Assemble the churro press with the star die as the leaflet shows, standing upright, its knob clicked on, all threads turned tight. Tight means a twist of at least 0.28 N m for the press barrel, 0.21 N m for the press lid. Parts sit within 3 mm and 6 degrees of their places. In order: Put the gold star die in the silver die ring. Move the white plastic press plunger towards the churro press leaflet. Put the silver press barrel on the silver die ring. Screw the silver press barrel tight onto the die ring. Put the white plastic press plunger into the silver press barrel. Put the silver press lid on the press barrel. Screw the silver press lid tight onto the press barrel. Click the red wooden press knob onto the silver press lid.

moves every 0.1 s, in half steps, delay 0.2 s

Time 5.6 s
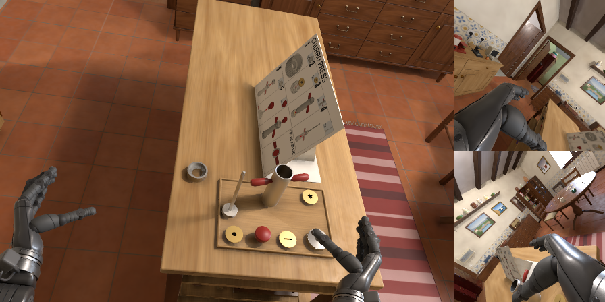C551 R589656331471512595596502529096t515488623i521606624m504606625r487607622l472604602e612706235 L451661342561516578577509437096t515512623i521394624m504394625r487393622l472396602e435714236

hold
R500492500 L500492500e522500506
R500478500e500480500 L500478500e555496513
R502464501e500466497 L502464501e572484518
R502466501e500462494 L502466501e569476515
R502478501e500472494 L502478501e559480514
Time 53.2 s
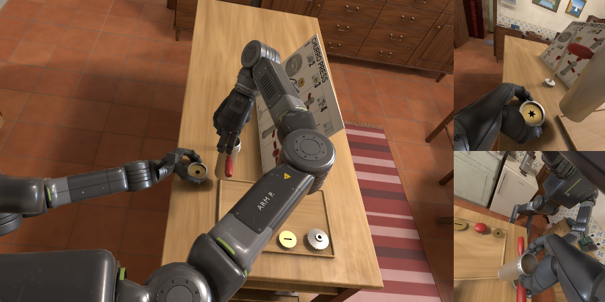C551 R532673396500600500464500407042t515517624i525574625m506575625r490543556l478541551e553619349 L517718401577564503504500400053t516487624i524420625m507419625r490457556l478458551e413674336

R441502513500446500500t502527493i498486497e436480532
R454512510500454500500t502526494m500488497e449492522
R473524506501470498500t501524494i498487497m500489497e470504513
R489526501501484498500t501525494m500488497e485508508
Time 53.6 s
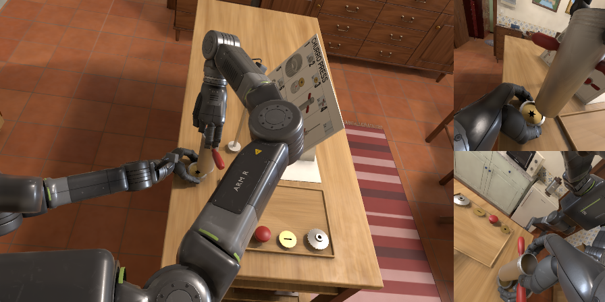C551 R520674400500600499503499400043t515517624i524574626m506575625r490543556l478541551e541614356 L517718401577564503504500400053t516487624i524420625m507419625r490457556l478458551e413674336

R497514497500494500500t502527494i498486497
Rt502531492i498484496m500486495
Rt502532491i498483496m500485495
hold
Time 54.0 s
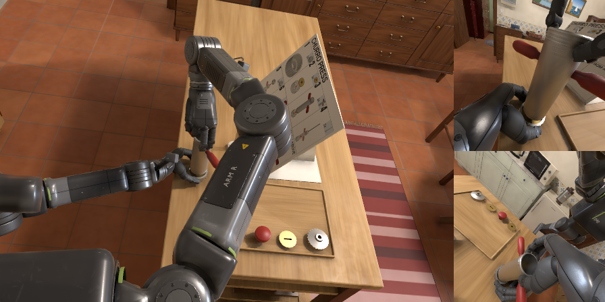C551 R518678401500600500514499401043t515517624i523574626m506575626r490543556l478541551e539616357 L517718401577564503504500400053t516487624i524420625m507419625r490457556l478458551e413674336

Rt503533491m500485495
R498502499
R498508499
R497512497502498501500
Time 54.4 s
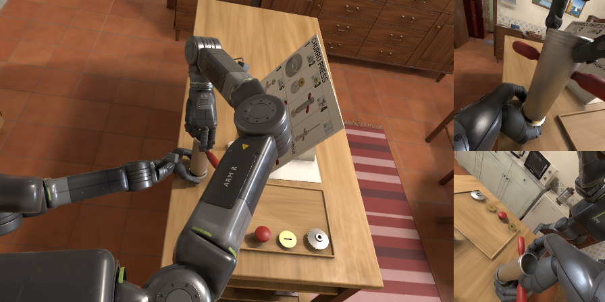C551 R518678401500600500513500401042t515517624i524574626m506575625r490543556l478541551e539616357 L517718401577564503504500400053t516487624i524420625m507419625r490457556l478458551e413674336

R497512497502502501500t503531491
R500508497500520500500
R500500497500542500500
R497498497500572500500e526510488
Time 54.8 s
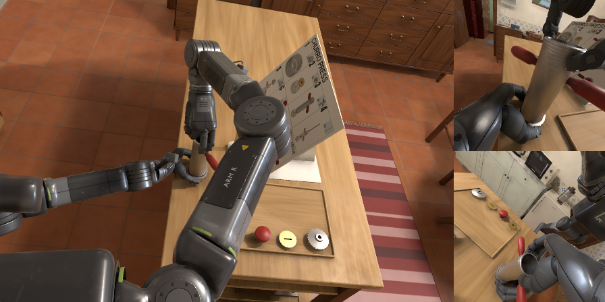C551 R518681401500600500512500401042t515517624i524574626m506575625r490543556l478541551e539618357 L517718401577564503504500400053t516487624i524420625m507419625r490457556l478458551e413674336

R496500499502594501500
R498500499500608500500e559504469
R498498499500612500500
R498500499500612500500
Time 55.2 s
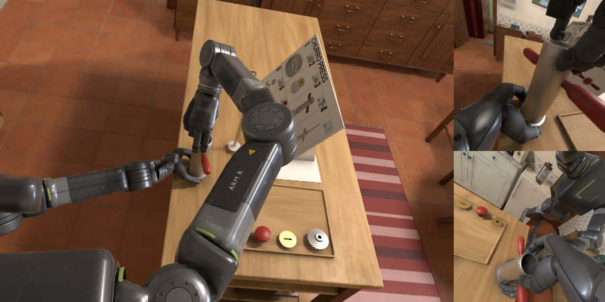C551 R518681401500600500460500408042t515517624i524574626m506575625r490543556l478541551e547619353 L517718401577564502504500400053t516487624i524420625m507419625r490457556l478458551e413674336

R498500499502612501500
R498498499503612500500
R498498499503610500500
R500500500502610501500
